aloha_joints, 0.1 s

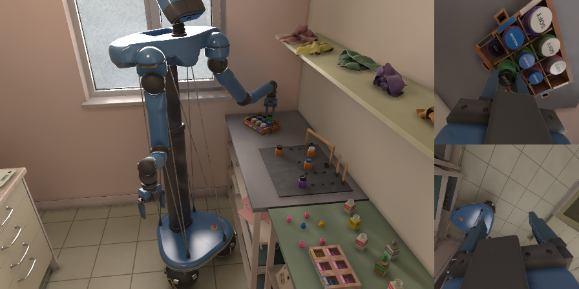R joints 45 1 116 0 -113 -45, 336 -470 992, 5 -5 -100, 0 -100 5, 94. L joints 91 34 63 0 -97 -148, 72 768 960, 0 0 -100, -84 -55 0, 35. Torso joints 800. Base. Camera 1309 -1026 1947, -61 61 -50, 71 70 -2
[1.586, 0.591, 1.097, 0.004, -1.690, -2.575, 0.37, 0.785, 0.025, 2.021, 0.002, -1.976, -0.784, 1.00, 0.800, 0.000, 0.000, 0.000]

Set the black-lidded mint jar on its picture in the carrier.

[1.586, 0.591, 1.049, 0.004, -1.640, -2.575, 0.00, 0.786, 0.025, 2.021, 0.003, -1.976, -0.785, 1.00, 0.800, 0.000, 0.000, 0.000]
